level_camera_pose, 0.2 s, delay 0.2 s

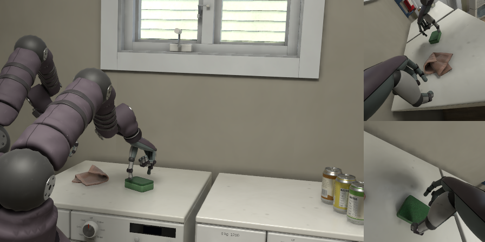R -140 412 1507, 0 100 0, 63 0 77, 53, tips 15 -6 140, 15 90 141, 6 35 80, -9 32 70, -22 32 63. L -453 373 1624, 0 100 0, -100 0 -7, 15, tips 15 -20 139, 15 -64 140, 7 -35 80, -9 -32 70, -22 -32 63. Camera 467, 1 14 99, 100 -4 0
R465603627500600500563500577053t500500500i500500500m500500500r500500500l500500500 L387593656500600500400500493015t500500500i500500500m500500500r500500500l500500500

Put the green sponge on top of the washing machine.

R464611626500600500563500577040t500511500i500488500 Lm500500499
